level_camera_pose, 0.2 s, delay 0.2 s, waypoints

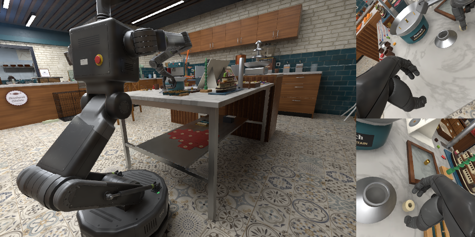R -76 86 1270, 0 100 0, 94 0 35, 53, tips 15 12 124, 24 80 126, 6 81 125, -10 40 66, -21 39 59. L -370 -18 1303, 0 100 0, -71 0 -70, 48, tips 15 -15 125, 24 -78 126, 6 -78 126, -9 -40 66, -21 -39 59. Base. Camera 934, -1 27 96, 100 4 0
R481521567500600500594500535053t500500500i500500500m500500500r500500500l500500500 L407495576500600500429500430048t500500500i500500500m500500500r500500500l500500500 B500500500

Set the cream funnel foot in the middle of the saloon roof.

R481521567500600500594500535054i500501500r500501500l500500499 L407496576r500500499l501500499
